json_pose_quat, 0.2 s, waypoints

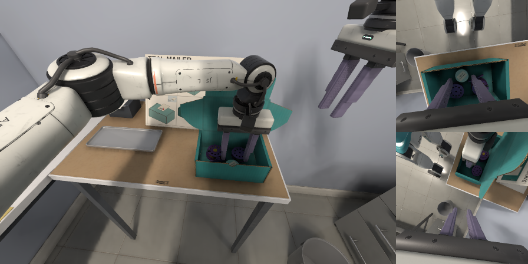R 526 -261 233, -1 0 -100, 96 29 -1, 30. L 475 -49 64, 0 0 -100, -6 100 0, 59. Head 10 41. Camera 153 14 436, 74 13 -66, 17 -99 0
{"right": {"position": [0.526, -0.261, 0.233], "rotation": [0.003, -0.597, -0.803, 0.004], "gripper": 0.030}, "left": {"position": [0.475, -0.049, 0.064], "rotation": [0.002, -0.032, 0.999, 0.000], "gripper": 0.059}, "head": [0.169, 0.722]}

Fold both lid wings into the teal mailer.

{"right": {"position": [0.554, -0.217, 0.232], "rotation": [0.000, -0.651, -0.759, 0.001]}, "left": {"position": [0.475, -0.047, 0.109], "rotation": [0.002, -0.062, 0.998, 0.000]}}
